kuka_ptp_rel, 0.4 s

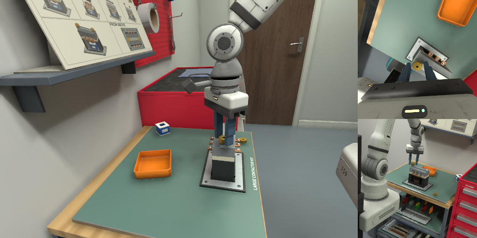R joints -3 15 124 0 42 142, 470 24 955, -1 1 -100, 66 -75 -1, 34. Torso joints 483. Base. Camera 429 458 1199, 31 -86 -40, -95 -31 -7

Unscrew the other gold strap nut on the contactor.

PTP_REL {A1 -0.05, A2 -0.20, A3 0.18, A4 0.07, A5 -0.20, A6 6.74}
GRIP(13.0)
